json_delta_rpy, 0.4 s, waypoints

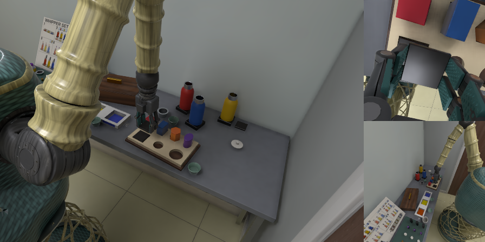R 494 -187 105, 1 0 -100, -4 -100 0, 55. Base. Camera -137 -627 765, 71 32 -63, 48 -87 10

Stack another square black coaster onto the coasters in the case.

{"arm": {"position": {"x": -8.3, "y": 24.5, "z": -24.5}, "rotation": {"roll": 0.6, "pitch": 0.2, "yaw": 0.8}, "grip": 0.39}, "base": {"forward": 0.2, "left": 0.0, "turn_left": 0.0}}
